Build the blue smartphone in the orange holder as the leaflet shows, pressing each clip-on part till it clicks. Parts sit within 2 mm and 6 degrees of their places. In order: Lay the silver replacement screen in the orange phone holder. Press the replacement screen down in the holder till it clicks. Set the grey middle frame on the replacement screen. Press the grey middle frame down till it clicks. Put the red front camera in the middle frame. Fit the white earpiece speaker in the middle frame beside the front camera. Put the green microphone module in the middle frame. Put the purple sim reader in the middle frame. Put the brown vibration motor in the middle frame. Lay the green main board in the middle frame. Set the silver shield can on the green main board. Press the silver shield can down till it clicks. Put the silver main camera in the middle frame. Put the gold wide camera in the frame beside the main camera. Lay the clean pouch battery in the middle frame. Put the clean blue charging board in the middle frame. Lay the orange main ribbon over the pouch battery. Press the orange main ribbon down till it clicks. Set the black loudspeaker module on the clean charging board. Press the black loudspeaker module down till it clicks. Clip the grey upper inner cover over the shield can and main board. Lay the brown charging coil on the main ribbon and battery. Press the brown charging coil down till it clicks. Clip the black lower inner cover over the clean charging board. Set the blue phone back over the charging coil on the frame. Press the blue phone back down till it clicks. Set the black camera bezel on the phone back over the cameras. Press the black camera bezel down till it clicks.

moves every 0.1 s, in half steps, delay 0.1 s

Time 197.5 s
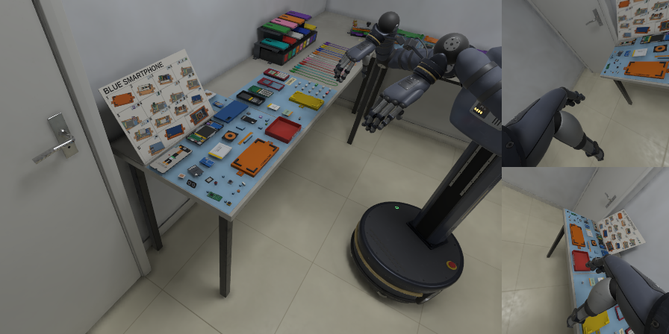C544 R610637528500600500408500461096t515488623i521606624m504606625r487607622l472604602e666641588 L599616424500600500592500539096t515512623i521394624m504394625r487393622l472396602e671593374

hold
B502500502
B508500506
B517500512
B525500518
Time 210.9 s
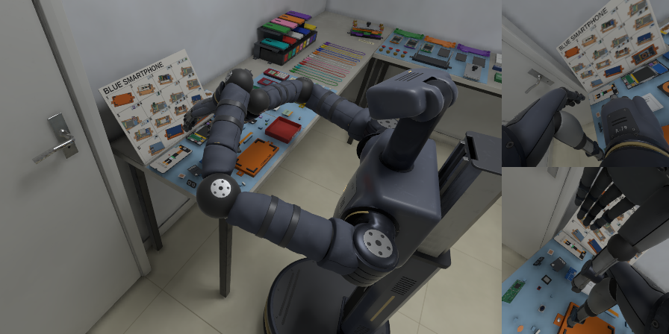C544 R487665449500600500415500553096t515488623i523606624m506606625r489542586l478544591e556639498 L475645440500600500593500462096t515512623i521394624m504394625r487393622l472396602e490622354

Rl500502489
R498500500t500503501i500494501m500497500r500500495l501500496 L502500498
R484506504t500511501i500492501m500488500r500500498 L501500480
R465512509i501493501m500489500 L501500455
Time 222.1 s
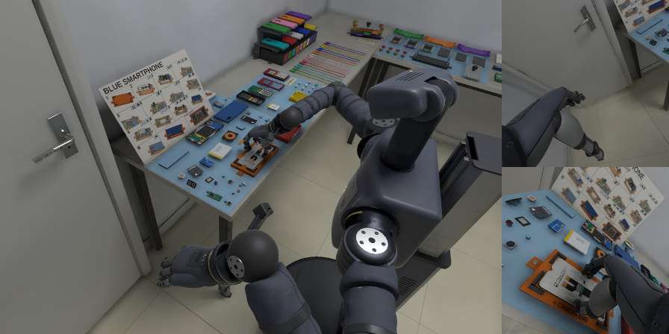C544 R517691470498600501416498553051t514514624i524580625m506580625r490540566l479539560e594651517 L483645318500600500593500462096t515512623i521394624m504394625r487393622l472396602e547635252

R502528500m500501500
R502532500t502499501e502506500
R502536502
Rt503499501
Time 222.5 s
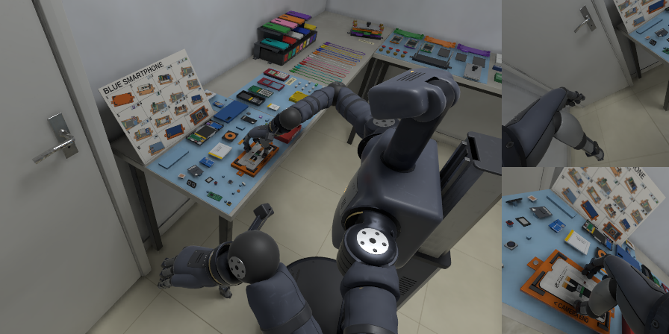C544 R517692470499600500415499553052t513514624i524580625m506580625r490540566l479539560e594650517 L483645318500600500593500462096t515512623i521394624m504394625r487393622l472396602e547635252

Rt504499501
hold
Rm501501501
R502526502t505499501
R504514501
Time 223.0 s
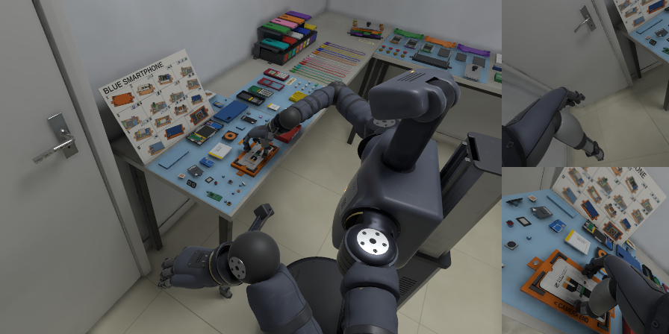C544 R517692470499600500415499553052t513514624i524580625m506580625r490540566l479539560e594650517 L483645318500600500593500462096t515512623i521394624m504394625r487393622l472396602e547635252

R502504502
R502494500t505498501
R502488498t503498501
R500484500t499500500m499500500
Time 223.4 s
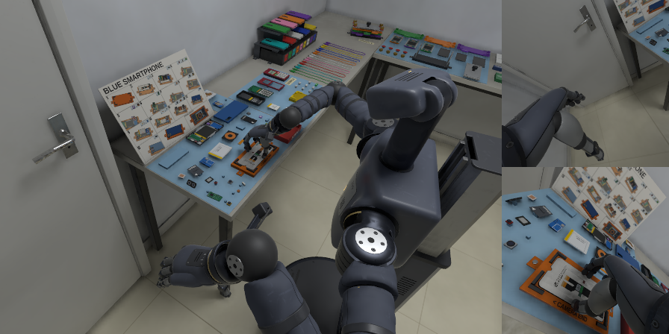C544 R517691470499600500415499553053t518513625i524580625m507581626r490540566l479539560e593650517 L483645319500600500593500462096t515512623i521394624m504394625r487393622l472396602e547635253

R500488500t497501499
R500494500t497501499
hold
Rm500499500
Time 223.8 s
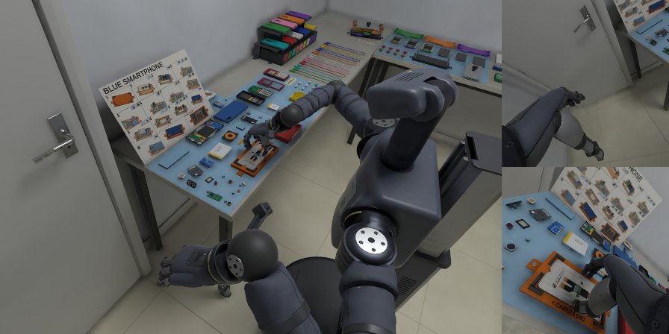C544 R517689470499600501416499553053t515513624i524580625m506581626r490540566l479539560e593649517 L483645318500600500593500462096t515512623i521394624m504394625r487393622l472396602e547635253

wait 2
R487498510t500492500i500508500m500508500
R473498524t500483500i500517500m500517500
R450498542t500484500i500516500m500517500
R428498560e483496496
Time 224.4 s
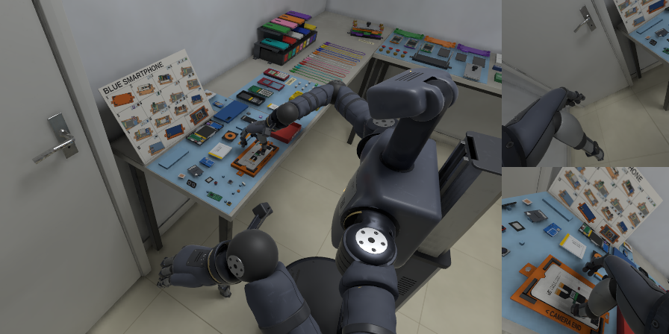C544 R513688474499600501415499553076t515502625i524593626m506592626r490540566l479539560e593649517 L483645318500600500593500462096t515512623i521394624m504394625r487393622l472396602e547635253

R407500579e473496494
R392500589t500499500e460498490
R387500594e447502484
R389500594e438496479
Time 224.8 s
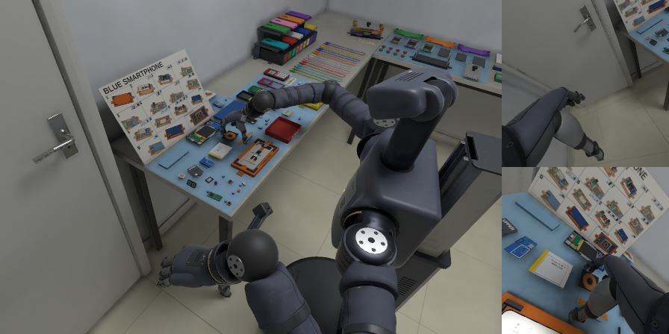C544 R492688491500600500415499553088t515496624i524598625m506599626r490540566l479539560e587648515 L483645318500600500593500462096t515512623i521394624m504394625r487393622l472396602e547635253

R402504584
R418508569
R443510549
R464512530
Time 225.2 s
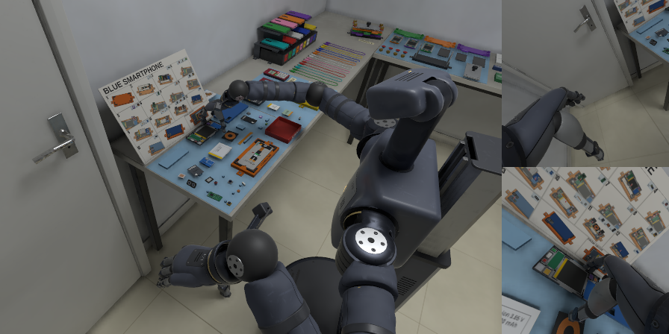C544 R472689508500600500415500553088t515496624i524598625m506599626r490540566l479539560e573648510 L483645318500600500593500462096t515512623i521394624m504394625r487393622l472396602e547635253

R484510515
R495506505
hold
R500502498
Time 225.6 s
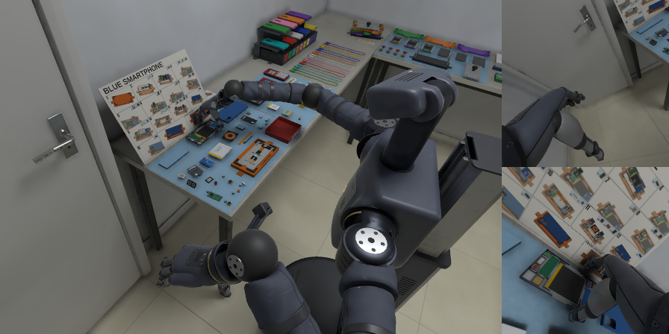C544 R468691510499600501415499553088t515496624i524598625m506599626r490540566l479539560e570649508 L483645318500600500593500462096t515512623i521394624m504394625r487393622l472396602e547635253

hold
hold
hold
R502510500
R502518500
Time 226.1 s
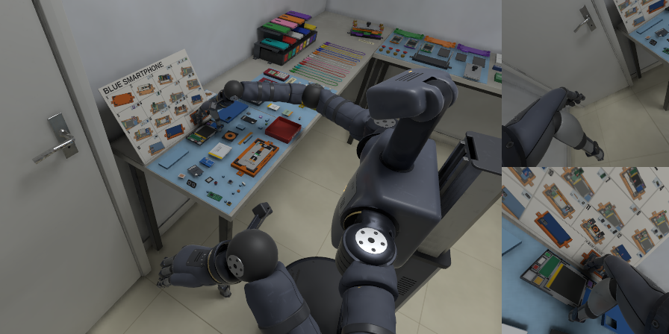C544 R468691510499600501416498553088t515496624i524598625m506599626r490540566l479539560e570649508 L483645318500600500593500462096t515512623i521394624m504394625r487393622l472396602e547635253

R500518500
R500514500
hold
hold
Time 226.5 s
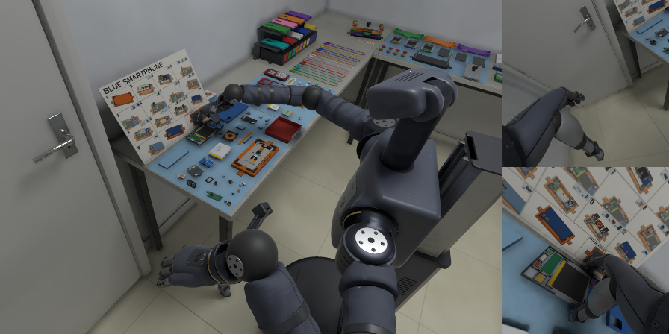C544 R468695510499600501416499553088t515496624i524598625m506599626r490540566l479539560e570651508 L483645319500600500593500462096t515512623i521394624m504394625r487393622l472396602e547635253

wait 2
Rt500504500i500495500m500497500
Rt500505500m500496500
Rt500505500i500495500m500496500
Rt500505500i500495500m500496500
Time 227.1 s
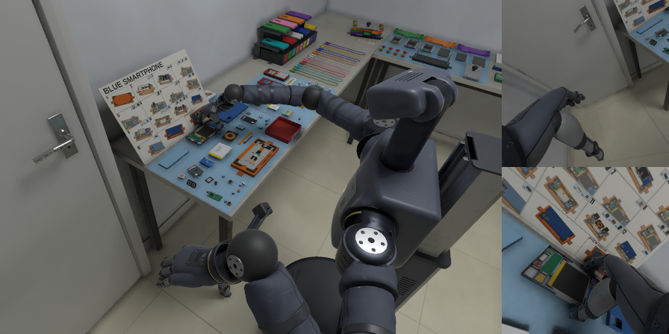C544 R468695510499600501416498553080t515500624i524593625m506596626r490540566l479539560e570651508 L483645318500600500593500462096t515512623i521394624m504394625r487393622l472396602e547635253

Rt500505500i500495500m500496500
Rt500505500i500495500m500496500
Rt500499500i500500501m500495500
Rm500495500
Rt500504500i500497500m500500499
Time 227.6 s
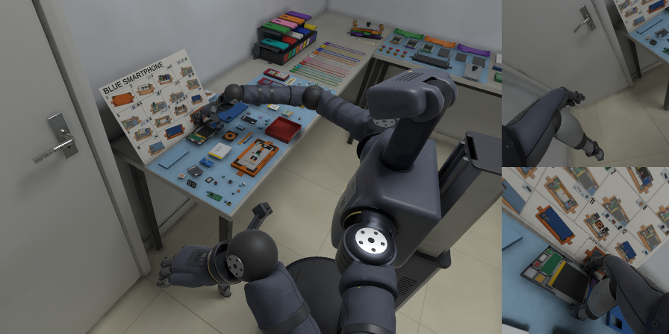C544 R468695510499600501416498554074t515502624i524591625m506591626r490540566l479539560e570651508 L483645318500600500593500462096t515512623i521394624m504394625r487393622l472396602e547635253

Rt500512500i500494499m500498499r500500498l500500498
Rt500518500i500492499m500495499r500500497
Rt500518500i499491500m500493500r500500497l501500497
Rt501518500i499489501m500491500r500500497l501501497
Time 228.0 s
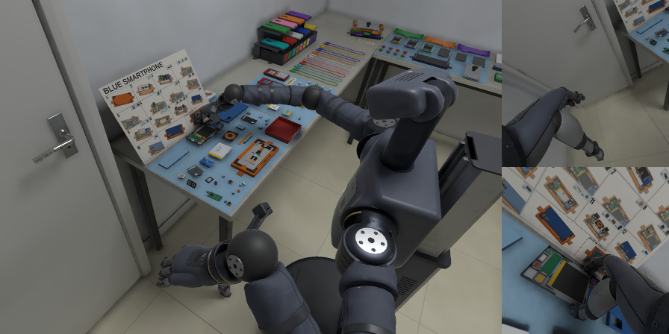C544 R468695510499600501416498553072t515503624i524590625m506590625r490540565l479539558e570651508 L483645318500600500593500462096t515512623i521394624m504394625r487393622l472396602e547635253

Rr500500497
Rr500500497l500500498
Rr500500497l500500498
hold
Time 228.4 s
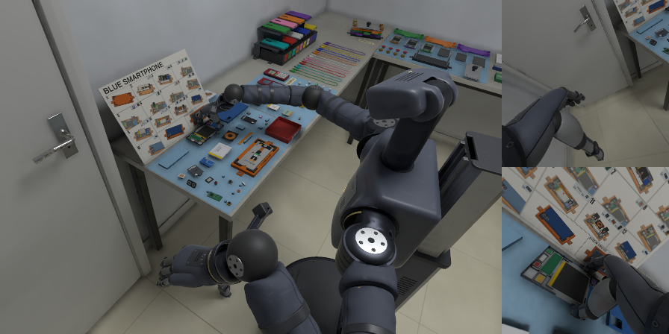C544 R468695510499600501416498553071t515504624i524589626m506590625r490540561l479540555e570651508 L483645318500600500593500462096t515512623i521394624m504394625r487393622l472396602e547635253

Rr500501497l500501498
hold
Rm500492499l500501498
Rr500501499l500501498
R500498500
R500494500
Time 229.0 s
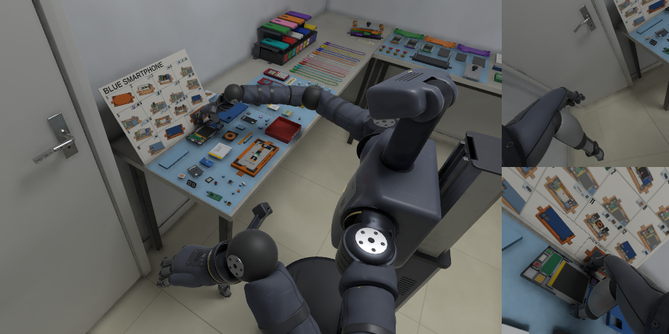C544 R468695510499600501416498553071t515503624i524589626m506590625r490541557l478541552e570651508 L483645318500600500593500462096t515512623i521394624m504394625r487393622l472396602e547635253

R500486500r499501499
R502476498
R513468492
R530464481
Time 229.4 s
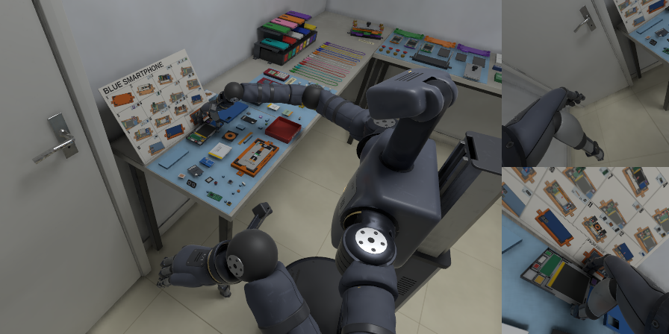C544 R468692510499600501415498553071t515503624i524589626m506589625r490542556l478542551e570650508 L483645319500600500593500462096t515512623i521394624m504394625r487393622l472396602e547635253

R553472466498500502500e544486524
R579484449496500503500
R603494436496500501500
R616498426496500501500
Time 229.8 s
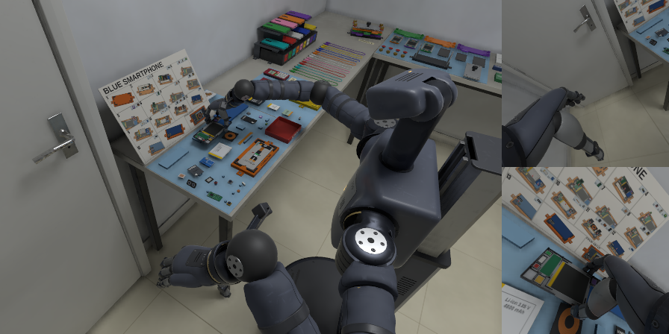C544 R480686503497600500416498554071t515503624i524589626m506589625r490542556l478542551e579648513 L483645318500600500593500462096t515512623i521394624m504394625r487393622l472396602e547635253

R621500421496500501500
R622502423494500501500e579494516
R609506431e564490510
R592510441496500499500e554494508
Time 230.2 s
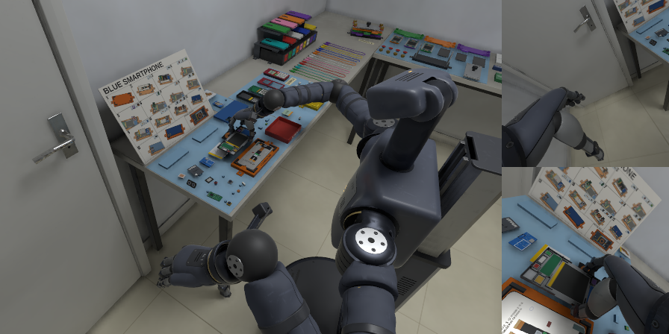C544 R505686487495600498416497554071t515503624i524589626m506589625r490542556l478542551e597648518 L483645318500600500593500462096t515512623i521394624m504394625r487393622l472396602e547635253

R564516458
R538516474498500498500
R518514487t502518500i499490500r500501499
R506510497
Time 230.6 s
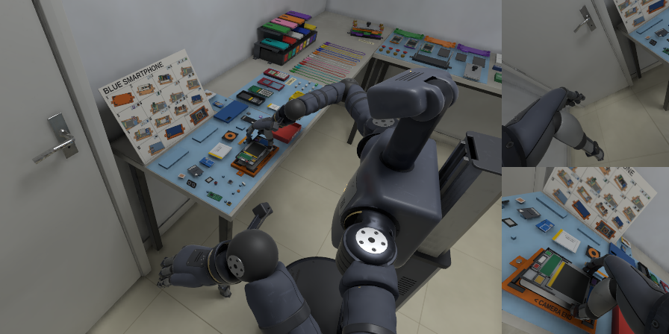C544 R520689477495600496416498554071t515503624i524589626m506589625r490542556l478542551e605647519 L483645318500600500593500462096t515512623i521394624m504394625r487393622l472396602e547635253

hold
hold
hold
hold
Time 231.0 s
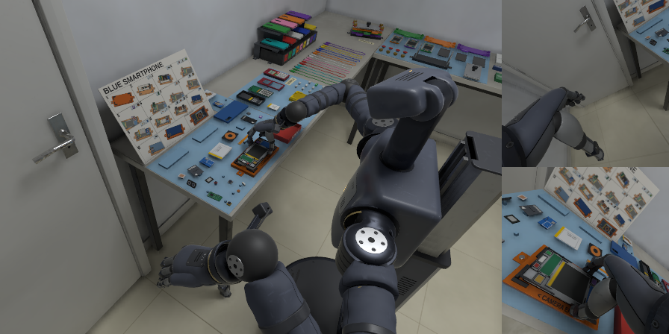C544 R521690477496600496416499554071t516503624i523589626m506589625r490543556l478542551e606648519 L483645318500600500593500462096t515512623i521394624m504394625r487393622l472396602e547635253

hold
R500502500498500500500
R500502500496500501500
R500504500
R500506500
R500506500
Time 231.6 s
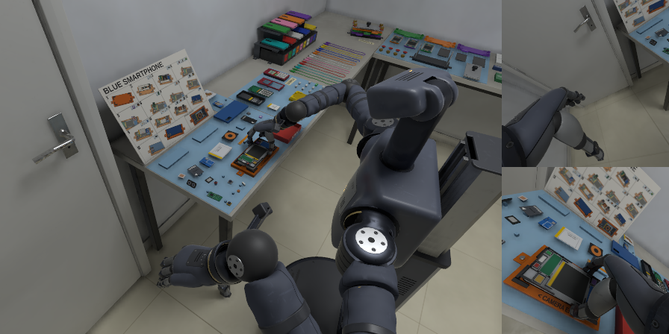C544 R521691477496600494416499554071t516503624i523589626m506589625r490543556l478542551e607648519 L483645318500600500593500462096t515512623i521394624m504394625r487393622l472396602e547635253

R500506500
hold
R500502500
hold
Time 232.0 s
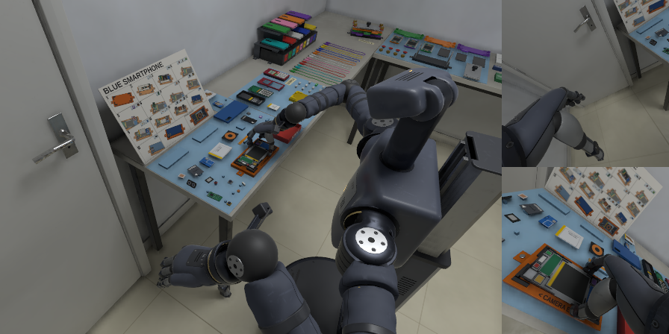C544 R521692477496600494416500554071t516503624i523589626m506589625r490543556l478542551e607648519 L483645318500600500593500462096t515512623i521394624m504394625r487393622l472396602e547635253

Rt500519500i500490500
hold
hold
Rt500509500i500495500m500496500
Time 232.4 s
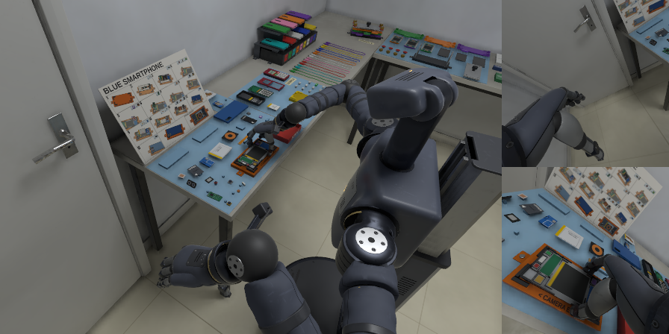C544 R521692477496600494416499554071t516503625i524589626m506589625r490543556l478542551e607648519 L483645318500600500593500462096t515512623i521394624m504394625r487393622l472396602e547635253

Rt501500500i499500500m500499500
R500498500t501499500i500502500m500501500
R500494500t500498500i500503500m500503500
R500490500t500497500i500503500m500504500
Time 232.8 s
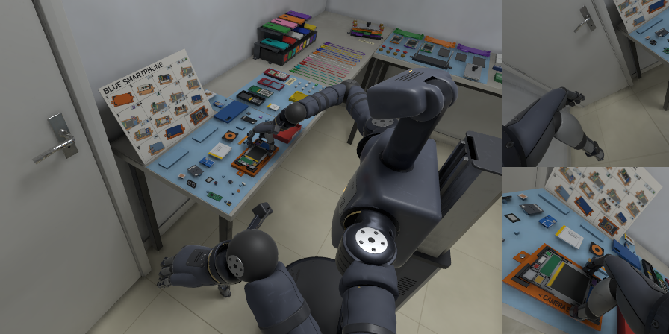C544 R521692477496600494416499554074t516501624i524590626m506590625r490543556l478542551e607648519 L483645318500600500593500462096t515512623i521394624m504394625r487393622l472396602e547635253

R500488500t500498500
R500490500t500499500i500502500m500503500r500499504l500499503
R500494500t499500500
Rr500498507l501498506
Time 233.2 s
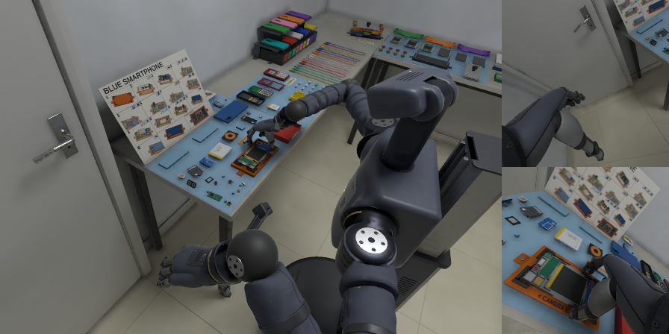C544 R521690477495600494416499554080t516499624i524593626m506594625r490543556l478541551e606648519 L483645318500600500593500462096t515512623i521394624m504394625r487393622l472396602e547635253

Ri500501500r500500504
Rr500501503l500500503
Rr500500502l500500502
Rt500504500i500497500m500496500r500498503l500499502
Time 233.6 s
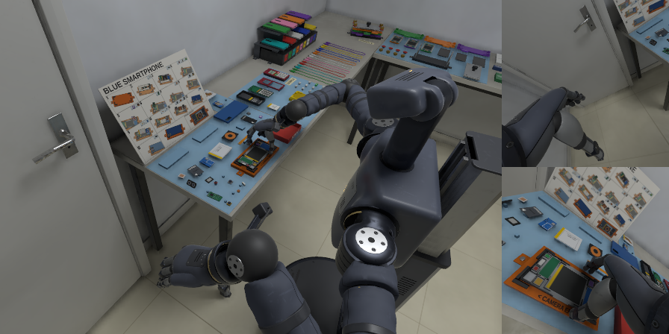C544 R521690477496600494416499554081t515499624i524595626m506595625r490542563l478540557e606648519 L483645318500600500593500462096t515512623i521394624m504394625r487393622l472396602e547635253

R500500498t500512500i500489500m500488500l501499502
R497500494502500500500t500512500m500488500r500499502
R495498491t500505500i500491500m500495500
R492498485504500497500t500504500i500496500m500496500
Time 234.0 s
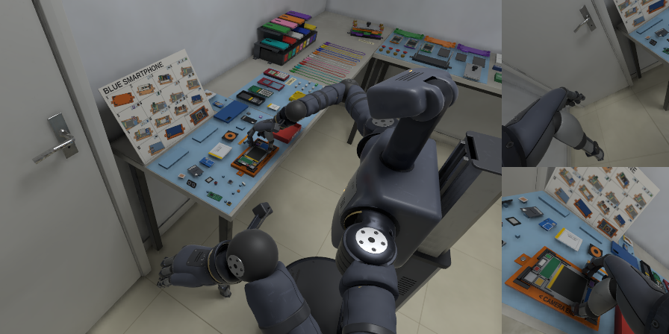C544 R521690476496600495416499554060t515509624i524584626m506584625r490540566l479539559e605648519 L483645319500600500593500462096t515512623i521394624m504394625r487393622l472396602e547635253

R489498483506500497500t500505500i500499500
R487500482506500497500t501521497i499492499m500489498r500501498l500501498
R489504483506500497500t500504500i500497500m500498500r500500499l500501500
R492506485t500495500i500501499m500502500r500500501
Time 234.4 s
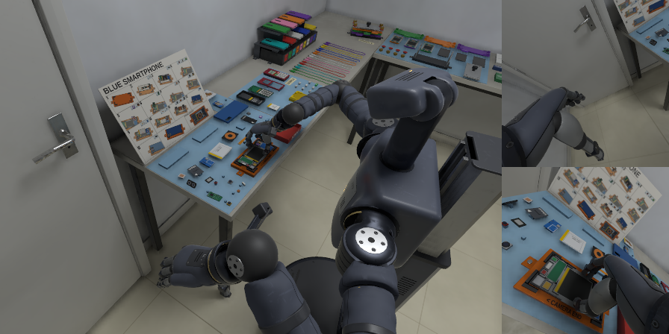C544 R518690472498600498416499554041t516521623i523578625m506577624r490540565l479539559e598649518 L483645318500600500593500462096t515512623i521394624m504394625r487393622l472396602e547635253

R494504489504500497500i501504500m500505501r500500501l500500501
R497502492
R497502496t500498500
R500504500
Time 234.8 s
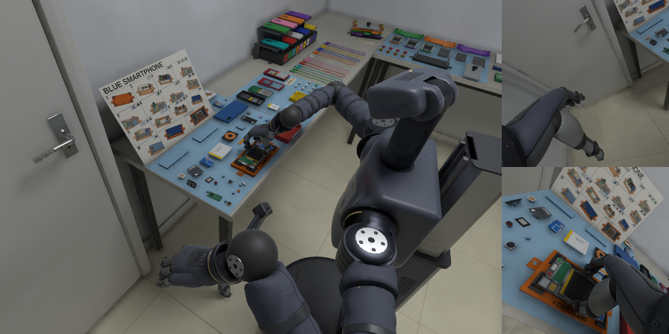C544 R517690470499600501416499554054t515512624i524581625m506581625r490540566l478540559e593650517 L483645318500600500593500462096t515512623i521394624m504394625r487393622l472396602e547635253

R500506500
R500508500
R500512500
R500516500
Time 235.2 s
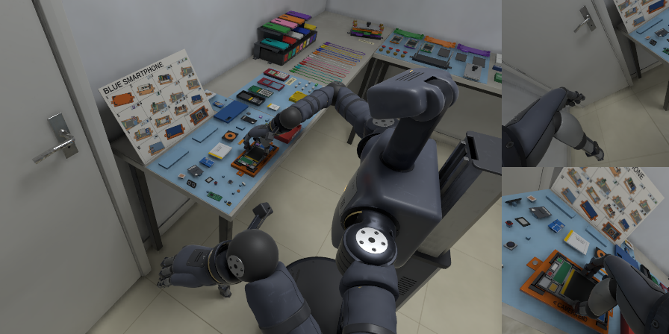C544 R517691470499600501416499554055t515512624i524581625m506581625r490540566l478540559e593650517 L483645318500600500593500462096t515512623i521394624m504394625r487393622l472396602e547635253

R502520500
R502524502
R502526502t501501501i499500500
R502530502t501502501m501501501
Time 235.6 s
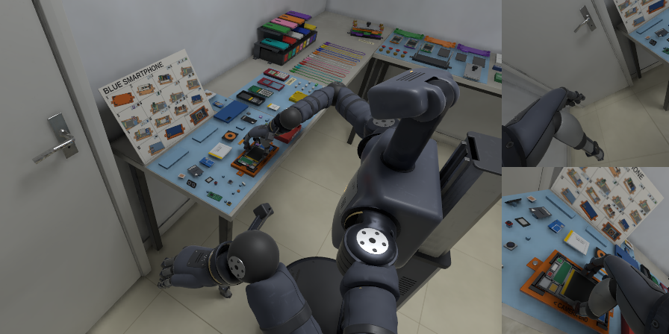C544 R517691470498600501416498554055t514511624i524581625m506581625r490540566l478540559e593651517 L483645318500600500593500462096t515512623i521394624m504394625r487393622l472396602e547635253

R502534502
R502536502e504504501
R502538502
Rt502502501
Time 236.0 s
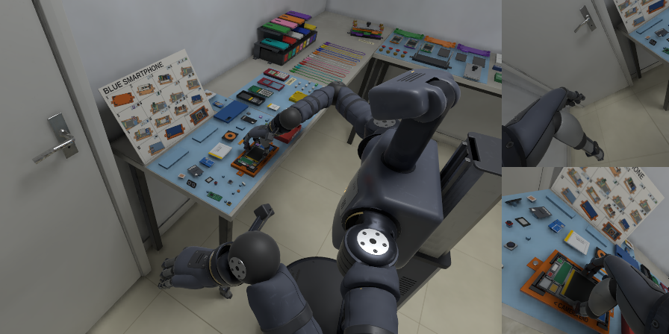C544 R517691470499600501416498554055t514511624i523581625m506581625r490540566l478540559e593650517 L484645318500600500593500462096t515512623i521394624m504394625r487393622l472396602e547635253

Rt503503501
R502536502500500500500i501501501m501502501
R502526502
R502514502
R502504502t504502501
R500492502
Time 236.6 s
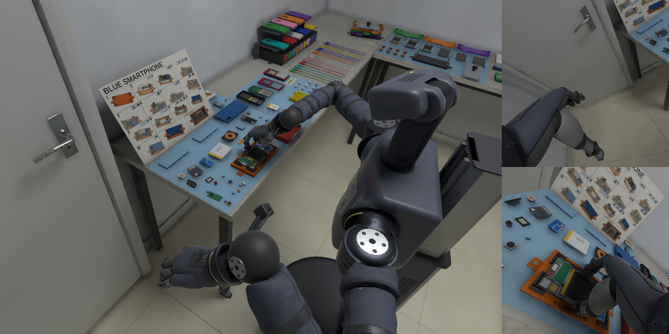C544 R517691470499600501416499554054t514513625i524582626m507582625r490540566l478540559e593650517 L483645318500600500593500462096t515512623i521394624m504394625r487393622l472396602e547636253

R500486500i500500499
R500484500t500500499m500499499
R500490500t498498499
R500494500m499499500
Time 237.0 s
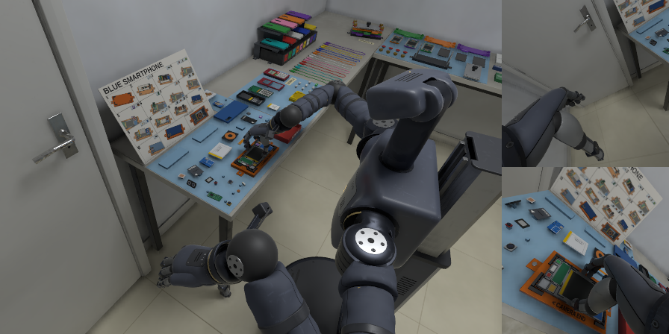C544 R517689470499600501416499554053t517514625i524582625m507582626r490540566l478540559e593649517 L483645318500600500593500462096t515512623i521394624m504394625r487393622l472396602e547636253

hold
R500500500
Rt499500500
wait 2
Rt500497500i499503501m500495498
Rt500490501i496511502m499481489
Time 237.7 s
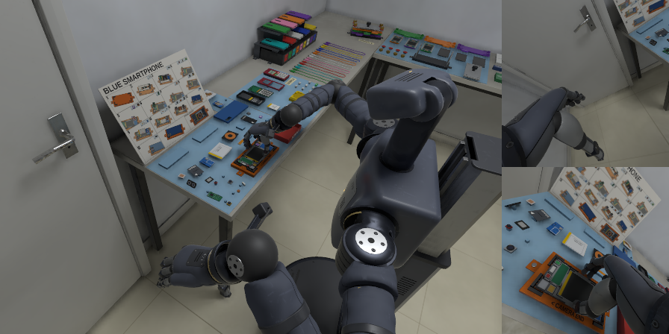C544 R517688470499600501416499554054t515512624i524582625m506581626r490540566l478540559e593649517 L483645318500600500593500462096t515512623i521394624m504394625r487393622l472396602e547635253

Rt500482500i494519500m499468471
Rt500480498i493519497m500469458
Rt500486498m501484465
Ri497505498m501495479
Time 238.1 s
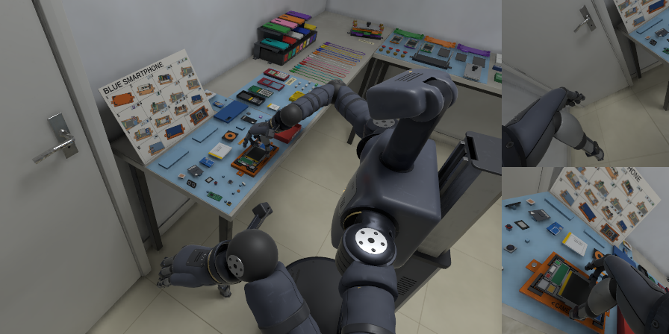C544 R517688470499600501416499554064t515495625i518601626m505549596r490540566l478540559e593649517 L483645318500600500593500462096t515512623i521394624m504394625r487393622l472396602e547635253

hold
Rm500499496
hold
R500498500t500505501i499488502m500500499
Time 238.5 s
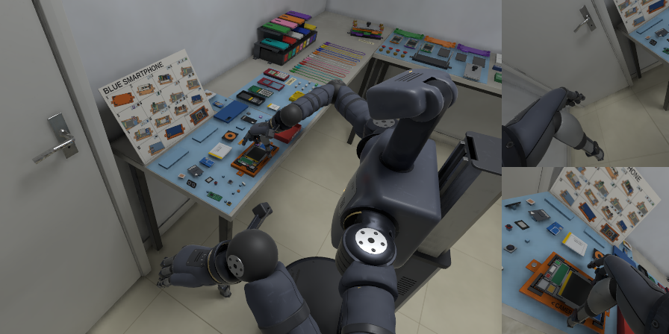C544 R517688470499600501416499554071t515488623i515606624m506543575r490540566l478540559e593649517 L483645318500600500593500462096t515512623i521394624m504394625r487393622l472396602e547635253

R497494496t500511501i499482498
R493492493t500513501i500484496
R488492488t500511498i500487487
R481496483t500510492i501489485
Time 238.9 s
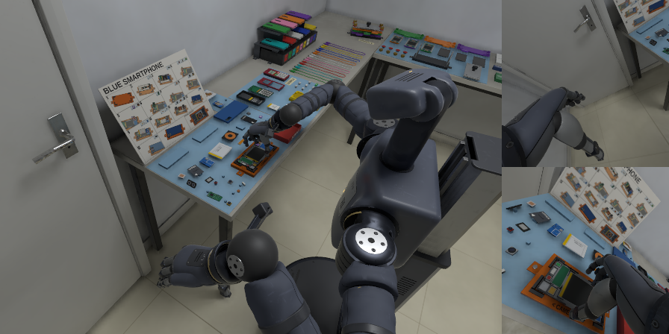C544 R516687469499600501416498554050t515500624i515586621m506544574r490540566l478540559e592648517 L483645318500600500593500462096t515512623i521394624m504394625r487393622l472396602e547635253

R474498476500502500500t501513484i502490489
R469500470t501510485i502490495
R466500465500502500500t501511490i501491499
R462500461t501511496i501495500
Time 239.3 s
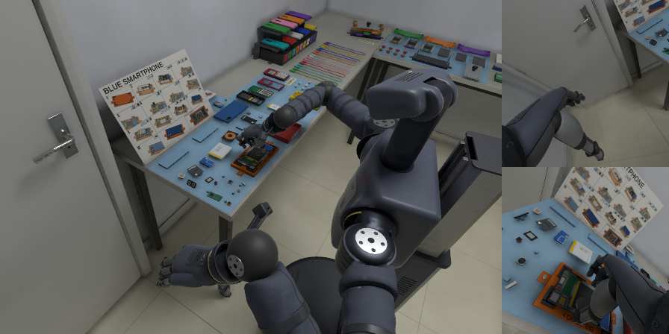C544 R510687464499600501416499555028t516515609i517572608m506544574r490540566l478540559e583649514 L483645318500600500593500462096t515512623i521394624m504394625r487393622l472396602e547635253

R457500458500502500500t501510499i501495500e437498471
R455500454t500506499i500499499
R452500453500502500500t500506497i501489495m500500498r500500498l501500499
R452500453500504500500t500498500i500498500m501500500r500499500l501499500
